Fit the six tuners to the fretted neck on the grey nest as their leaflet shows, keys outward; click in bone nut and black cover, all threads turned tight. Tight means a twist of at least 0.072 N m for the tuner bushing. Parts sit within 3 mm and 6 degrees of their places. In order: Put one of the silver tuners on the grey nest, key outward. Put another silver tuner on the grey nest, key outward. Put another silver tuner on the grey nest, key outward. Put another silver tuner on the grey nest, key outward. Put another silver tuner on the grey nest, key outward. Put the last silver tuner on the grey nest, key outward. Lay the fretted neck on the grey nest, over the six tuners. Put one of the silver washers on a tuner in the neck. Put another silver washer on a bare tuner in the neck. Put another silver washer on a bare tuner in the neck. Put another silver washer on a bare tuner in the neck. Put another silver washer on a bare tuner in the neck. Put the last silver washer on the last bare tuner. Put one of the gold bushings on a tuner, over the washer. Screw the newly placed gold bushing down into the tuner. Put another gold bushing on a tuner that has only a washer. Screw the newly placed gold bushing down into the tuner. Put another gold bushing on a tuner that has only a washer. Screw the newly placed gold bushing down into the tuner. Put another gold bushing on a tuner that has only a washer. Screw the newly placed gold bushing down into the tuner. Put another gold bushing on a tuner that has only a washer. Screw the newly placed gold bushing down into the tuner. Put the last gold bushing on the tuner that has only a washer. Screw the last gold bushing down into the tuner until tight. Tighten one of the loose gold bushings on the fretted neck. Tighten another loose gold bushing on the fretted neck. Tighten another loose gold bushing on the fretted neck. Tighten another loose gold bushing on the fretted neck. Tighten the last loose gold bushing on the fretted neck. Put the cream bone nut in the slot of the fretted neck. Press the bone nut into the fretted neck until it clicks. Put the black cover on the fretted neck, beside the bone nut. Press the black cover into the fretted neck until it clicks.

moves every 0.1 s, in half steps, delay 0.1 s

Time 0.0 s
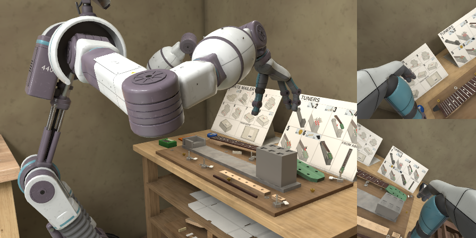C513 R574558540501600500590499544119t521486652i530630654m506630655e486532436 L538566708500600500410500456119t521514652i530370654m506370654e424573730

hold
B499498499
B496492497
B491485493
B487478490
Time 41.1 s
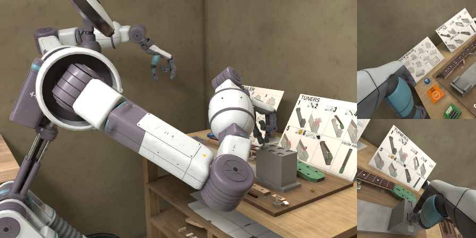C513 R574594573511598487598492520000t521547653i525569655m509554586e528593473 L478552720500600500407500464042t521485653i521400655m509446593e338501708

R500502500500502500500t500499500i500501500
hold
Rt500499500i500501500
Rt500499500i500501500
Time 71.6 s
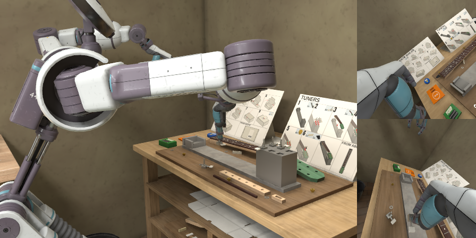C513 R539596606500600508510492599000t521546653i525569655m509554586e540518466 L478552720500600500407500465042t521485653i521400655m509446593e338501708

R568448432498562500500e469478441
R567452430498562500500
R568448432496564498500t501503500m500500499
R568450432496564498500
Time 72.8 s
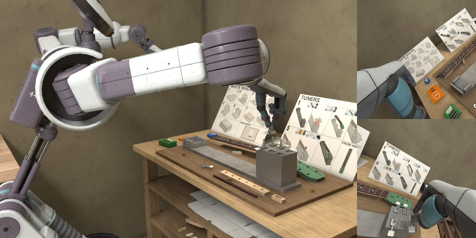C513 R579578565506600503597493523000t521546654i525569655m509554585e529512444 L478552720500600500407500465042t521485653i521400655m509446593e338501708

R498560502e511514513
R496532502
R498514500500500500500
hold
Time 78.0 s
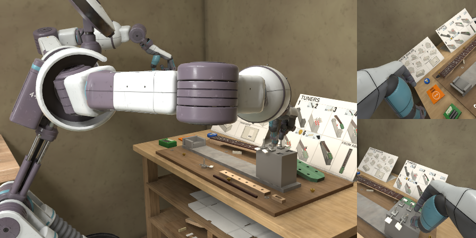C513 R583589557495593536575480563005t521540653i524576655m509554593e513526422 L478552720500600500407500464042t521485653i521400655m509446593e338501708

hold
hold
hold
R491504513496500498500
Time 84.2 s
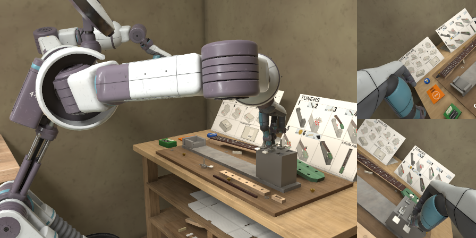C513 R580593566503600504577495563000t521540654i525564655m509554586e526518438 L478552720500600500407500464042t521485653i521400655m509446593e338500708

R500498500500498500500t501494499i498517501m500500504
R500484500t501497500i499510500m500500505
R500466500t500501500i500502499m500500504
R500450500500496500500t500503500e492476495
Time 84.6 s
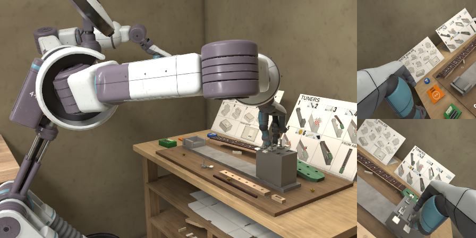C513 R580592566503600504577495563012t522534653i523579656m509554590e526517438 L478552720500600500407500464042t521485653i521400655m509446593e338500708

R498444502500490500500t500503500m500500502e491474493
R489450509500480500500t500503500e492480495
R480464516500470500500t500503500e496490498
R469488527500458500500e503496506
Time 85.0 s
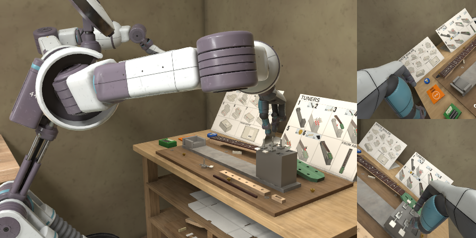C513 R579581567503600504572495569008t522537653i524577655m509554593e524513437 L478552720500600500407500464042t521485653i521400655m509446593e338501708

R461510537500448500500
R454528542502440502500
R452532544502434502500
R450534542502432502500e527528535
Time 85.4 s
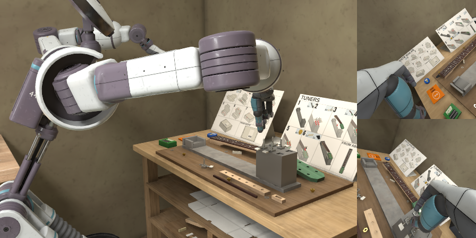C513 R571582574502600505543495590006t522540653i524577655m509554593e526514440 L478552720500600500407500464042t521485653i521400655m509446593e338500708

R450536542502430502500e532534541
R450536544502430502500e536544549
R452536544502430502500e539548560
R452536544502432502500e538546566
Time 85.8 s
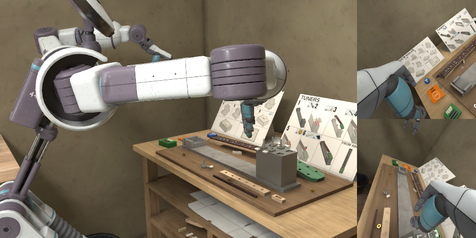C513 R560589583499600505493495600005t522540653i524577655m509554593e533521448 L478552720500600500407500464042t521485653i521400655m509446593e338501708

R450534546502432502500e539540578
R448538545500430502500e538540586
R450538544500430502500e536538590
R452534544500432502500e533534599
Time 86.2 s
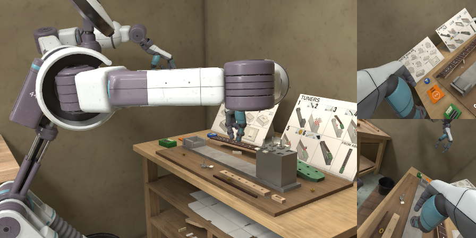C513 R549596592497600505445494583005t522540653i524577655m509554593e541530463 L478552720500600500407500464042t521485653i521400655m509446593e338501708

R450536544498432502500e530532607
R450534546500432500500e526526613
R450538544500430500500e520528614
R452532546498432500500e514522616
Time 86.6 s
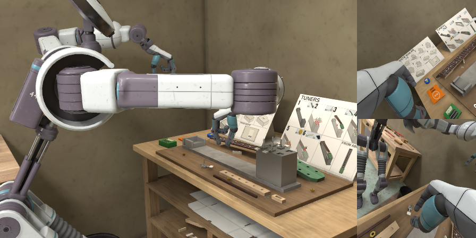C513 R539604601494600504412493546005t522540653i524577655m509554593e547536484 L478552720500600500407500464042t521485653i521400655m509446593e338501708

R450534546498432502500e509520621
R450536544498436500500e503518617
R452534542498444500500e497516602
R459528536498454500500e494514590
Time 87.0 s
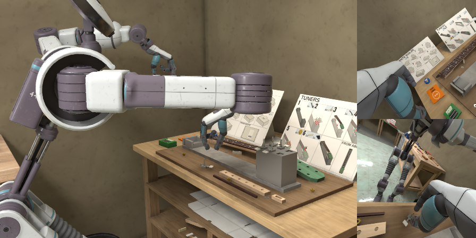C513 R528611611492600501400492498005t522540653i524577655m509554593e549541508 L478552720500600500407500464042t521485653i521400655m509446593e338501708

R465524529498464500500e492512570
R476524516498476498500e494510548
R489520509500484498500
R496514502
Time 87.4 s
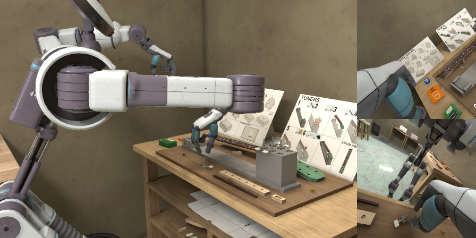C513 R521616617493600498405492471005t522540653i524577655m509554593e548544523 L478552721500600500407500464042t521485653i521400655m509446593e338500708

hold
hold
hold
hold
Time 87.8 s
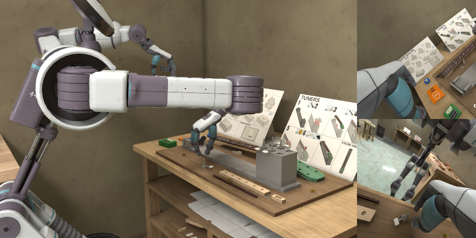C513 R521618617493600498406492468005t522540653i524577655m509554593e547545525 L478552720500600500407500464042t521485653i521400655m509446593e338501708

hold
R503510490
R506520480
R506524480
R505520488
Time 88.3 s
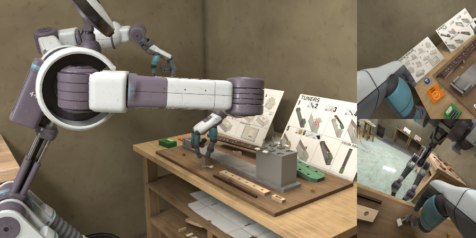C513 R521621615493600498405493468005t522540653i524577655m509554593e547546523 L478552720500600500407500465042t521485653i521400655m509446593e338501708

R500518496
R498516498
R498510500
hold
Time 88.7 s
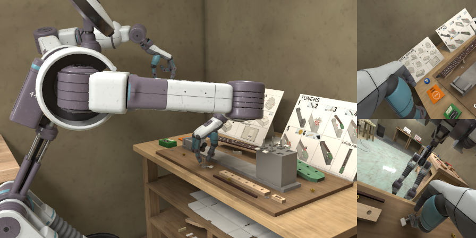C513 R521624614493600498405492468005t522540653i524577655m509554593e547549522 L478552720500600500407500464042t521485653i521400655m509446593e338501708

hold
Rt500501500i500498500
Rt499504500i500495500
Rt499504500i500495500
Rt500505500i501494500
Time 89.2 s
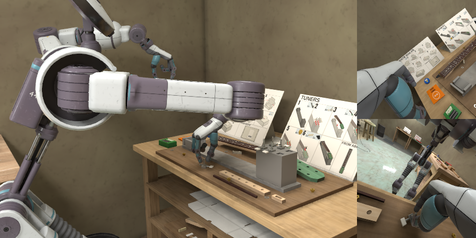C513 R521625614493600498405493468002t521542653i524574655m509554593e547549522 L478552720500600500407500464042t521485653i521400655m509446593e338501708

Rt500505500i501494500
Rt500504500i501494500
Rt500500499i500497500
Rt500503499i500496498m500500498
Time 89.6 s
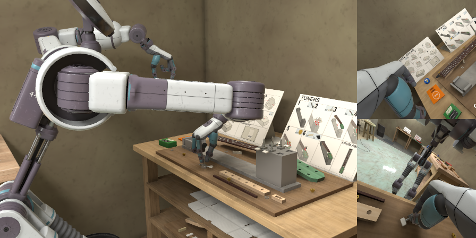C513 R521624614493600498405493468000t521546654i525569656m509554593e547549522 L478552720500600500407500464042t521485653i521400655m509446593e338501708

Rm500500496
Rt501506499i501496499
Rm500500496
Rt501504499i501495499m500500497
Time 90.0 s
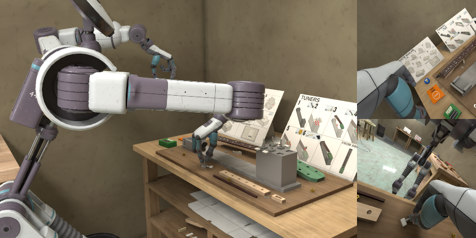C513 R521625614493600498405493468000t521546653i525569656m509554589e547549522 L478552720500600500407500464042t521485653i521400655m509446593e338501708

Rm500500497
hold
hold
hold
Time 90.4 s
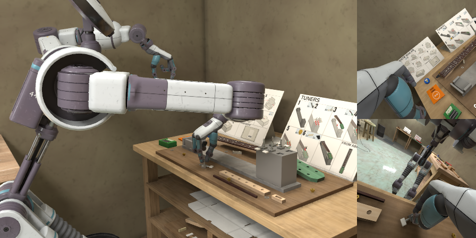C513 R521625614493600498405493468000t521546653i525568656m509554586e547549522 L478552720500600500407500464042t521485653i521400655m509446593e338501708

R500500498
hold
hold
hold
R502492500e502488502
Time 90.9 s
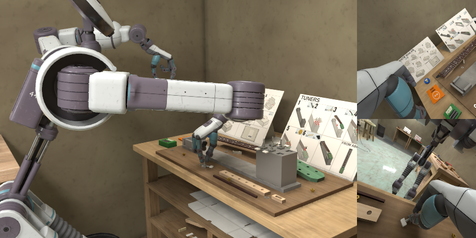C513 R521624613493600498405493468000t521546653i525568656m509554586e547549521 L478552720500600500407500464042t521485653i521400655m509446593e338501708

R502484500
R500476500
R498470500
R500466500
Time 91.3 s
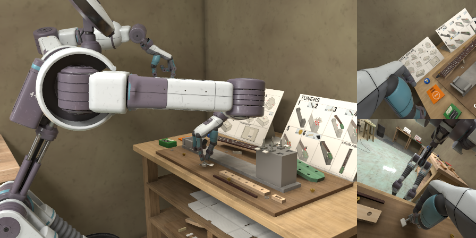C513 R522622613493600498405493468000t521546653i525568656m509554586e548546521 L478552720500600500407500465042t521485653i521400655m509446593e338501708

R500464500e502478498
R502462498500502500500e503476494
R506460497500506500500e503476488
R513460491500512502500
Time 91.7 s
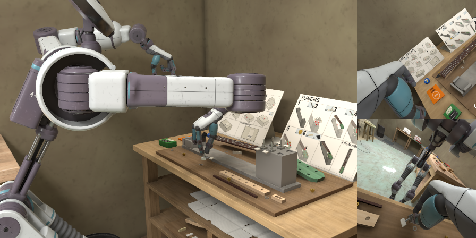C513 R522614613493600498405493469000t521546653i525568656m509554586e548542520 L478552720500600500407500464042t521485653i521400655m509446593e338501708

R519464488500518500500
R524468484500526500500
R526472480500532500500
R530476479500538502500e501486440
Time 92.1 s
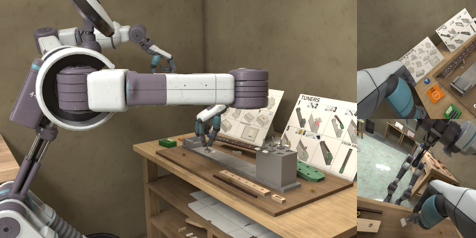C513 R525606611493600499402493481000t521546653i525568656m509554586e549539513 L478552720500600500407500465042t521485653i521400655m509446593e338501708

R532480479500544500500e500484434
R532482479500552500500e497488423
R532482477500558500500e494492413
R534480475502566500500e490488407
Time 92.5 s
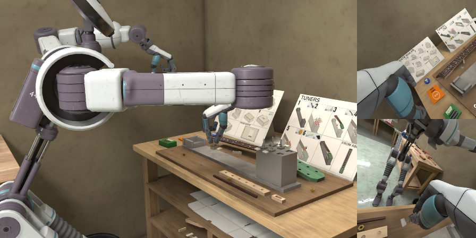C513 R532602607493600500401493514000t521546653i525568656m509554586e549536500 L478552720500600500407500465042t521485653i521400655m509446593e338501708

R532482475502570500500e485484400
R532482475502572500500e479480398
R532482477502574500500e477476405
R530484477502574500500e473474405
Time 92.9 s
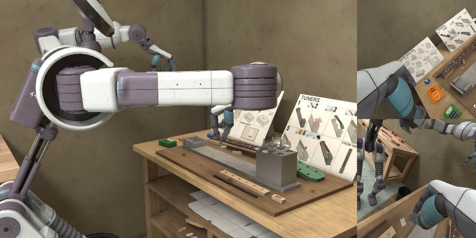C513 R539597602494600503420493560000t521546653i525568656m509554586e546532480 L478552720500600500407500465042t521485653i521400655m509446593e338500708

R530482477502574500500e470464413
R532480477502574498500
R532480477500574498500
R528484478500568498500e471444447 Le502500500
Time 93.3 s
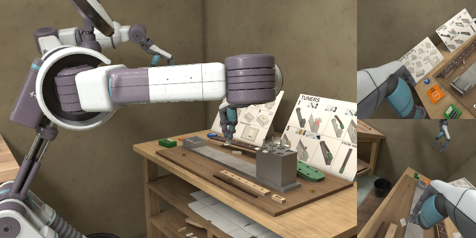C513 R546594597496600506463493593000t521546653i525568656m509554586e540524462 L478552720500600500407500465042t521485653i521400655m509446593e338500708

R526484480502564498500e472440457
R526484482502562498500
R524486482500558498500
R524484482498558498500e488496477
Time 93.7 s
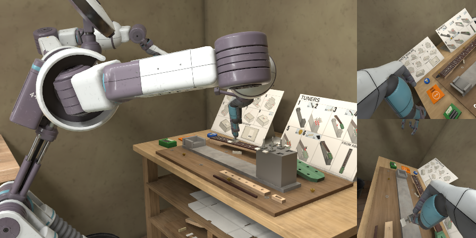C513 R552591593499600507511493599000t521546653i525568656m509554586e534513454 L478552720500600500407500465042t521485653i521400655m509446593e338501708

R528486480498564498500e496536478
R532484479498570498500e501536488
R534482479500574496500e504512502
R534482481500576496500e509492517
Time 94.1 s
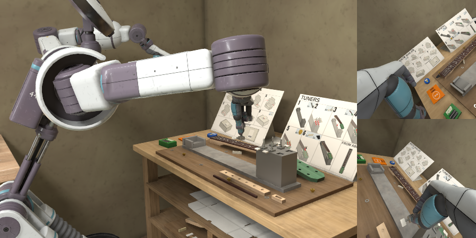C513 R557587588502600506554494584000t521546653i525568656m509554586e533516450 L478552720500600500407500464042t521485653i521400655m509446593e338500708

R532480481498574496500e513484529
R532482481496574498500e520482546
R532480481496574498500e523482556
R534480481496576496500e524476562
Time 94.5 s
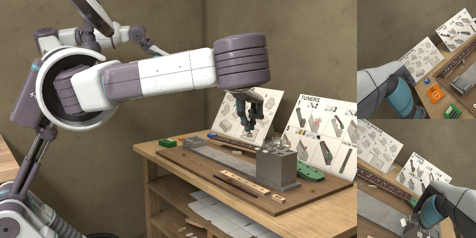C513 R564583584505600505590494543000t521546653i525568656m509554586e535514455 L478552720500600500407500465042t521485653i521400655m509446593e338501708

R532484479496576498500e524480566
R534480481496574498500e522474570
R532480481496574498500e518462572
R532480481496574498500e517470578
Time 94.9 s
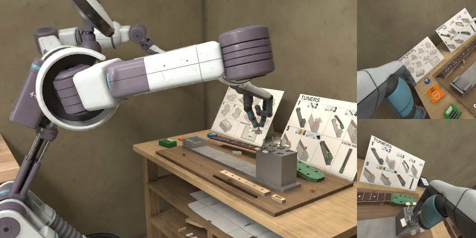C513 R571579579506600502599494490000t521546653i525568656m509554586e539510466 L478552720500600500407500464042t521485653i521400655m509446593e338500708

R534480481494574499500e516476572
R534482479494574499500e507454575
R534482479496576500500e497428580
R534480479496576500500e489416581
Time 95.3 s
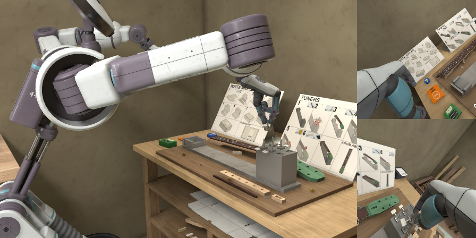C513 R578576574506600498580494440000t521546653i525568656m509554586e542503480 L478552720500600500407500464042t521485653i521400655m509446593e338500708

R534480479496574500500e489434575
R534482479496572498500e490450569
R536490477496568500500e497478556
R536494477496562500500e499488550
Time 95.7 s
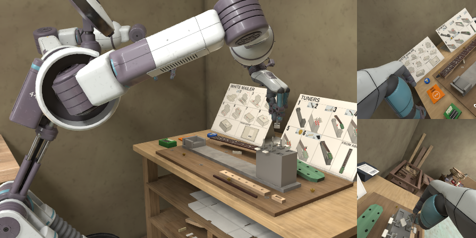C513 R585572570504600495537494407000t521546653i525568656m509554586e540490495 L477552720500600500407500464042t521485653i521400655m509446593e338501708

R532506479498556500500e500490548
R528512482498548500500e503504534
R519520488498540500500e510522525
R513532491498534500500e512530521
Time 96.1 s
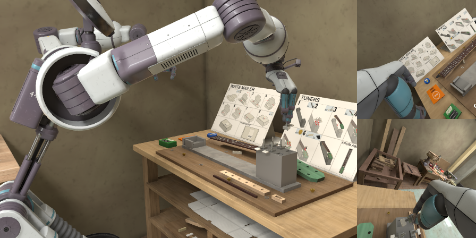C513 R592573565501600493496493400000t522546653i525568656m509554586e540488503 L478552720500600500407500464042t521485653i521400655m509446593e338500708

R509540495500528500500
R504542498500522500500
R500538500500514500500
R500536500500508500500
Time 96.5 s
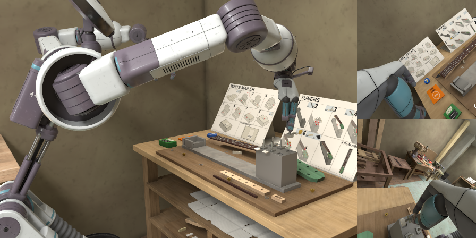C513 R594581564499600493475493404000t521546653i525568656m509554586e543495507 L478552720500600500407500465042t521485653i521400655m509446593e338500708

R498532500
R498530500
R500524500500500498500
R502520500
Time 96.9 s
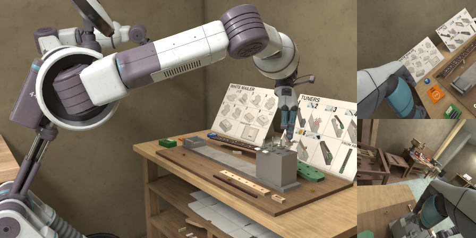C513 R594588564498600493471492405000t521546653i525568656m509554586e544500507 L478552720500600500407500464042t521485653i521400655m509446593e338500708

R500510500
hold
hold
R500500500
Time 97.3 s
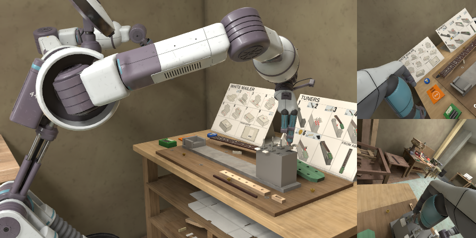C513 R594591564499600493471493405000t521546653i525568656m509554586e544501508 L478552720500600500407500464042t521485653i521400655m509446593e338500708

hold
R500506500
R500508500
R500506500e500498504
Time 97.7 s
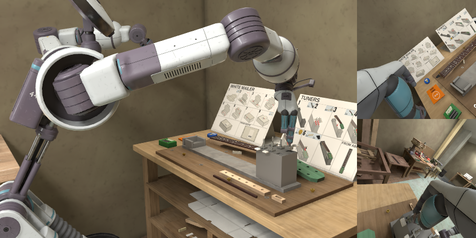C513 R594591564499600493471493405000t521546653i525568656m509554586e544501508 L478552720500600500407500464042t521485653i521400655m509446593e338500708

Re499496506
hold
hold
hold
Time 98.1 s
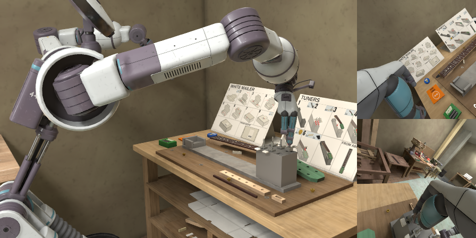C513 R594592564499600492471493405000t521546653i525568656m509554586e544501508 L478552720500600500407500465042t521485653i521400655m509446593e338501708

hold
R500502500500500498500
R500502500500498496500
R498502500
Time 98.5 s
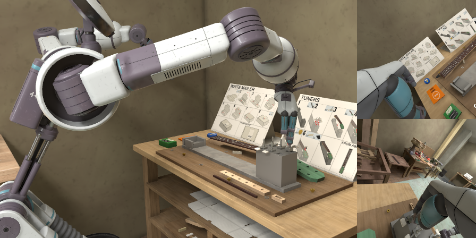C513 R594592564500600493471493405000t521546653i525568656m509554586e544501508 L478552720500600500407500464042t521485653i521400655m509446593e338501708

R498504500
R500506500
R500506500
R500504500
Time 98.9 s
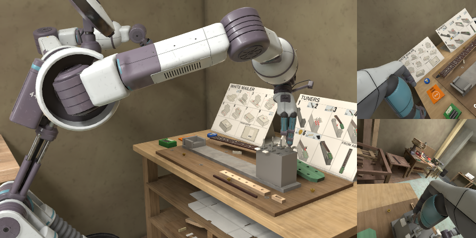C513 R594593564501600493472493404000t521546653i525568656m509554586e544501508 L478552720500600500407500464042t521485653i521400655m509446593e338501708

hold
hold
hold
R500502500
R500504500t501503499i500496499
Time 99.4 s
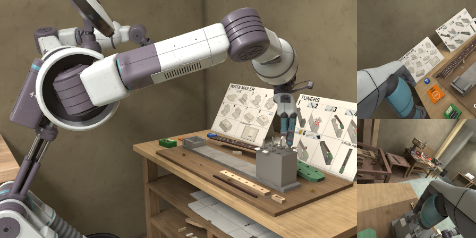C513 R594593564501600493472493404000t521546653i525568656m509554586e545501508 L478552720500600500407500464042t521485653i521400655m509446593e338501708

R500504500500502500500t500501500i500499500
Rt500499500i500501500
hold
R500500500500498500500t500499500i500501500
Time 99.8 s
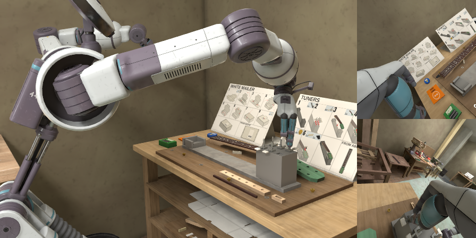C513 R594594564501600493471493405000t521545654i525569656m509554586e545502508 L478552720500600500407500464042t521485653i521400655m509446593e338501708

R500500500500500500500t500499500i500501500
Rt500497500i500503500
Rt500494500i499507500m500500502
R500498500500498500500t500495500i499507499m500500505
